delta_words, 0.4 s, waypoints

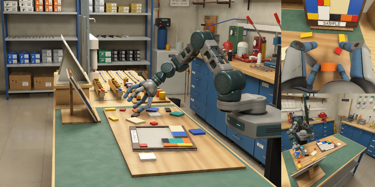R -35 498 2023, -72 66 -22, 24 53 81, 94, tips 0 -57 158, 56 0 157, 0 57 157, -56 0 158. Base. Camera 563, 0 22 98, 100 -1 0

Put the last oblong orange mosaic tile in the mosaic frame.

R down 11 ccw 1 close 10t500505500i495500500m500495500r505500500 B500500500
